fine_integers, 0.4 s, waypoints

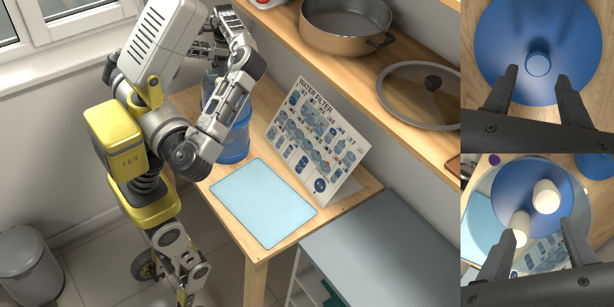R 390 148 1142, -2 2 -100, 66 75 1, 52. L 505 352 828, 0 0 -100, 96 -28 0, 44. Base. Camera -286 -911 2134, 36 55 -75, 83 -56 0
39035,14822,114219,-10988,-29196,-214,5194,50545,35176,82781,-25136,-18820,5,4424,0,0,0

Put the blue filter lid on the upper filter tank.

38682,6263,116571,-16655,-25149,-1238,5194,50504,35066,82767,-25158,-18796,34,4424,15,-5,-3
